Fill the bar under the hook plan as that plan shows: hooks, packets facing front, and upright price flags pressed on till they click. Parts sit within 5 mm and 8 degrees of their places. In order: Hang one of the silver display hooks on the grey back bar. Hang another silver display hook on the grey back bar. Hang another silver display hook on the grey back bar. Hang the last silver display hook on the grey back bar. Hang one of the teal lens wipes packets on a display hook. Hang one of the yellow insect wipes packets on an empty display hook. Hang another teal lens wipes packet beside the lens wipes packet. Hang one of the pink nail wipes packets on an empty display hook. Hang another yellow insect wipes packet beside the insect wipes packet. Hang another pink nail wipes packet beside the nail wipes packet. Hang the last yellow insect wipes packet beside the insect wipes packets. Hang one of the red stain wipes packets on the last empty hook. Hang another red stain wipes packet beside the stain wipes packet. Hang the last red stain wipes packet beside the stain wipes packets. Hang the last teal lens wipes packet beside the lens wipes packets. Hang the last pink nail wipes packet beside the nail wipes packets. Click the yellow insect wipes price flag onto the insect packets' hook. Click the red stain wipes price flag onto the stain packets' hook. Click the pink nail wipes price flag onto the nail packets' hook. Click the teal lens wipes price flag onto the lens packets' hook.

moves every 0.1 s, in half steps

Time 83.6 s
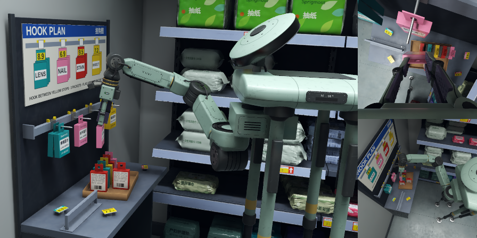C514 R425603647480598499498500600035e521574661

R470486457500554500500e456494480
R481492473500536500500e469496485
R490496487e489492491
hold
hold
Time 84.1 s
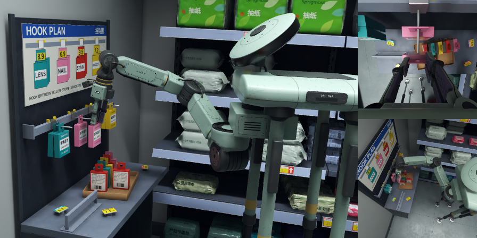C514 R421601640480598506526500597035e515572658

hold
R490500504498502499500
R477500508496502498500
R465500511
R456500512
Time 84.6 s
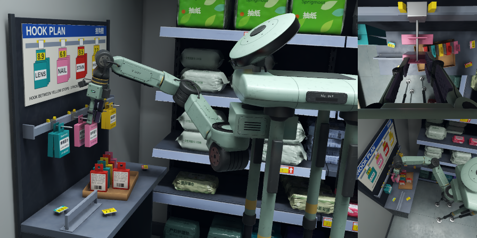C514 R416601642482598504527501596035e511573656

R452500512
R453502513
R463504511
R473504508
R485502505
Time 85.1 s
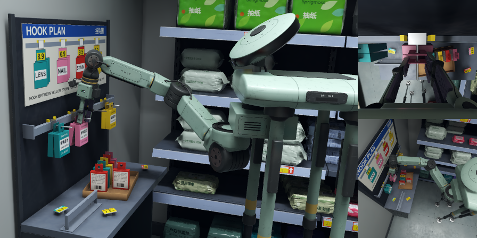C514 R406601645481598504527501596035e501574651

hold
hold
hold
R500500500
hold
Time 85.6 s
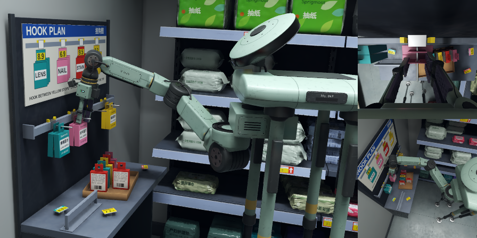C514 R406601645481598504527501596035e501574651

hold
R500500500500502500516
R500502500
R500502500500500500500
hold
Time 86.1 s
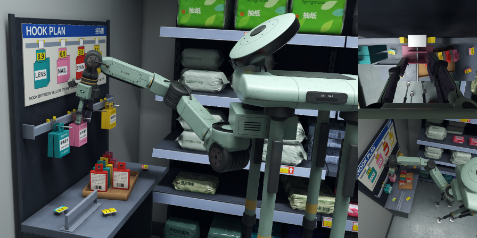C514 R406602645481598504527501596046e501574651

hold
hold
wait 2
R505494498
R515482495
R532474491
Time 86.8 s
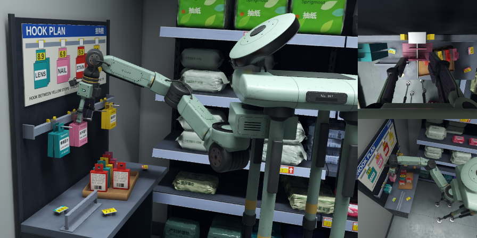C514 R407600644481598504527501596051e502574651

R552472485
R570482482500500500471
R582494480
R580508485499498502500
R566522497500498504500
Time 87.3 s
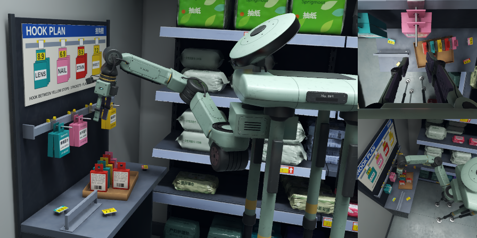C514 R426597640479598505526501596035e518571658

R551542517501496507500
R536564539502494512500
R523584559502490516500
R512600574502488520500
R506604580503488523500
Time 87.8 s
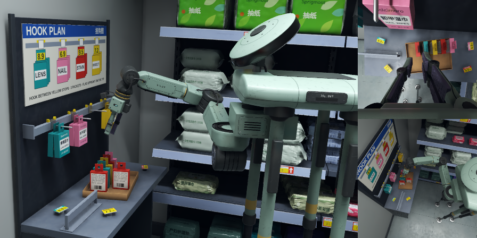C514 R432614651468594505520502598022e536583669

R502608583505488524500
R502602579506490522500
R502598574506490522500
R503578562504492517500
R502554542504494512500
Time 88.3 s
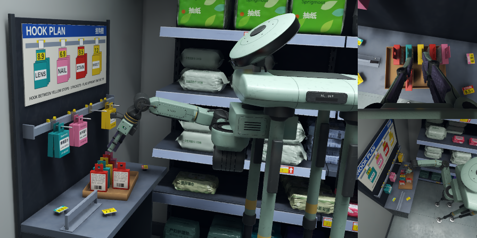C514 R433641672449586505510501599022e551606675

R500528522
R501512509501500503500
hold
R500500500500500500500
hold
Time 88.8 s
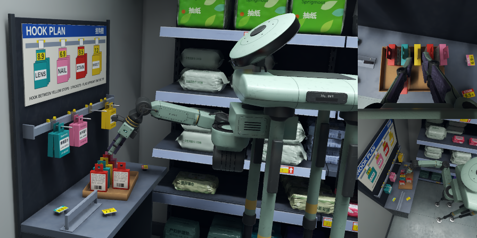C514 R433643674447585505509500600022e554610675

R494508500
R484524502500498500500
R475538503
R471544503500498500500
R477534503500500500478
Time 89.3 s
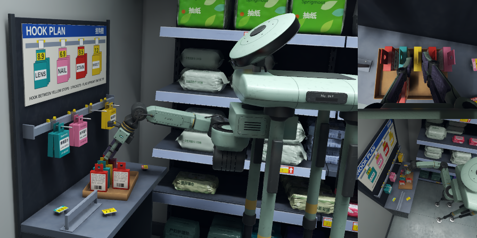C514 R427651674447585504508500600022e550613675

R488518502
R497504501
hold
hold
hold
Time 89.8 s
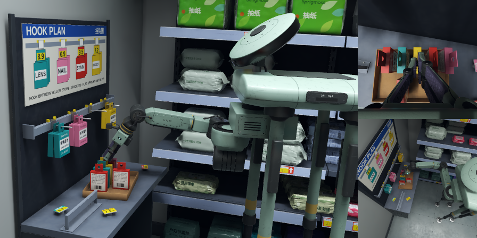C514 R427652674447585504508500600002e548614675

hold
hold
R503492499
R508484497
R527484492
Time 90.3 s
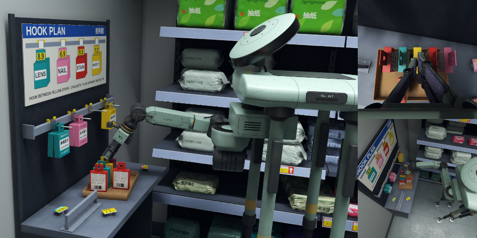C514 R428650674447585504508500600002e549613675

R549492486
R572496482e567510495
R580494484500504500500
R572484493500514500500
R555472508498526499500
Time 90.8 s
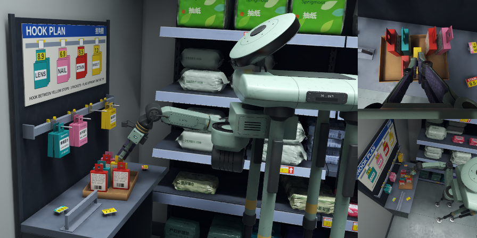C514 R445647671447584508515500599002e565614673

R535452530499544497500
R521434550499560497500
R508412570501578498500
R499402582500590500500
R494392588502598501500
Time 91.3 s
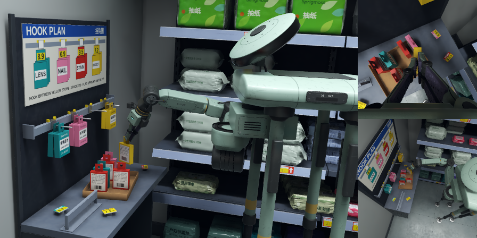C514 R449627687463585537571500571002e562596672

R494390588502600501500
R484392586503600499500
R471396581502600501500e353446474
R459410567502590501500e339468466
R456432549503574499500e348478454
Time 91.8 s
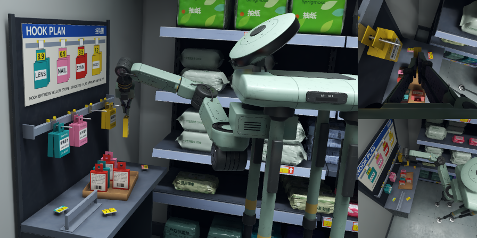C514 R443604705499586552600500501002e530578665

R465452531503552499500
R475470518503532499500
R488488512503516499500
hold
R499500502
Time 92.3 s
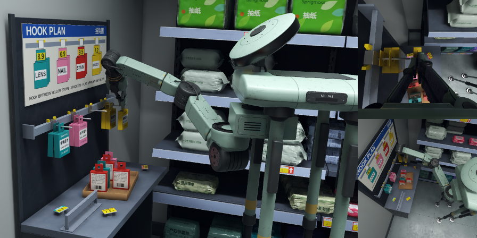C514 R438596710514585551596500474002e511575657

hold
R497500501
R488500502502498501500
R478500506
R466502510
R460504512
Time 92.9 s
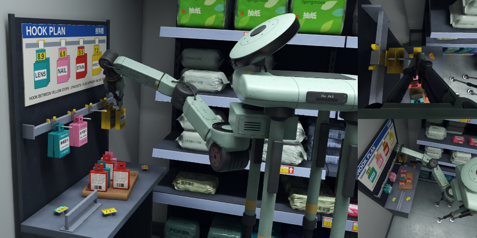C514 R434596711514585551597500474002e507576655

R464504509
R473502508
R485500505
hold
R500500500
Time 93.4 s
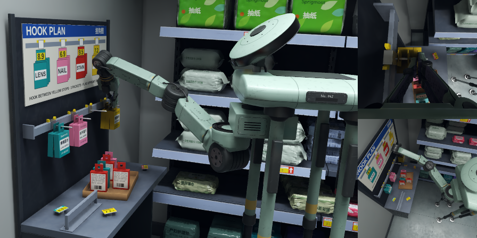C514 R428597713514584552597500475002e498577651

hold
hold
hold
R500500500500500500510
R500500500500500500506
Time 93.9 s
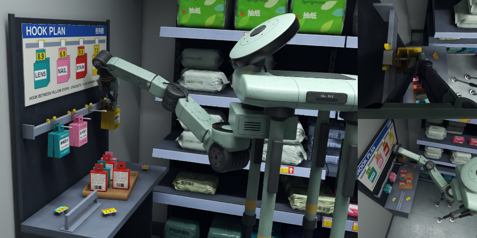C514 R428597713514584552597500474005e499577651

R500502500
hold
hold
hold
R499498497
R498486490
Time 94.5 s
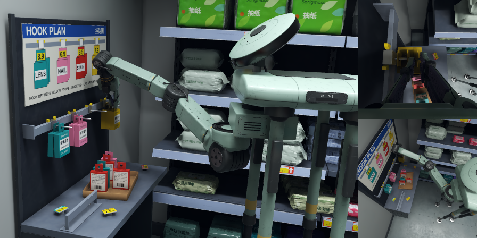C514 R428597712514584552597500474012e499577651

R496474483500498500500
R498472478499490497500
R504480476497480492510
R511496474495460485500
R517510470494442478500
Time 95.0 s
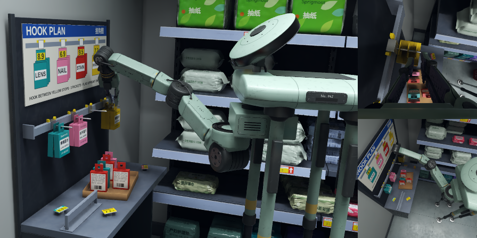C514 R429593706509585552600492495019e503574652

R525522467493426471500
R529526462492416466500
R530530458491408464500
R530530458491408464500
R529530460492410462500
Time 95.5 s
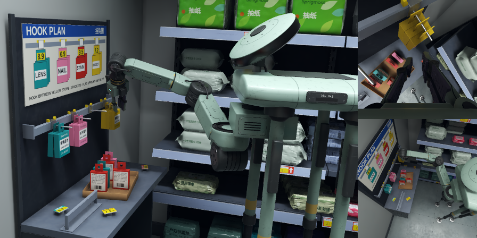C514 R436600696496587549569467564022e523574662

R529528460495410461500
R529526460496414464500
R526526463497418466500e542518518
R515526469497428471500
R504528469498430473500
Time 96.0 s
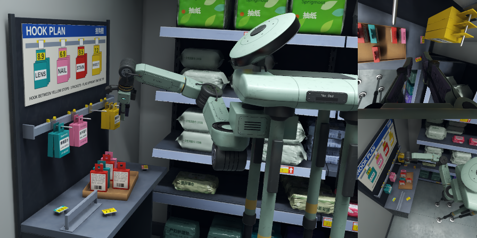C514 R442607687489590542498458591022e535577666

R492532466499422471500
R485534463501414470500
R479540461501408470500
R479540461501406470500
R479538463503406473500
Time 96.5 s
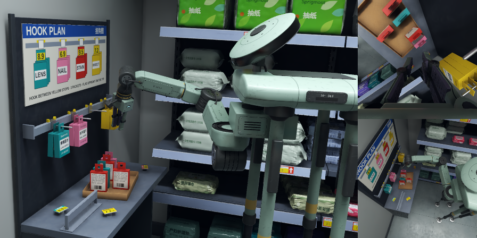C514 R438615679484593533432465565022e535582668

R477540460504406476500
R479540461505404476500
R479538461505406478500
R479538461507404479500
R479540461508402482500e486536507
